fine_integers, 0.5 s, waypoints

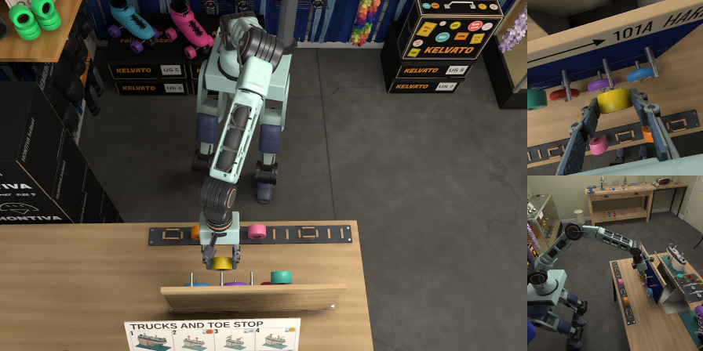R 706 81 200, 26 4 -96, 20 -98 1, 55. Base. Camera 1047 203 1400, -46 -4 -89, -17 99 4
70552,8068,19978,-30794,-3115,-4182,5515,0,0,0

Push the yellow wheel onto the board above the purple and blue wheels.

71806,8256,19802,-30759,-3100,-4067,4341,-4,-4,0
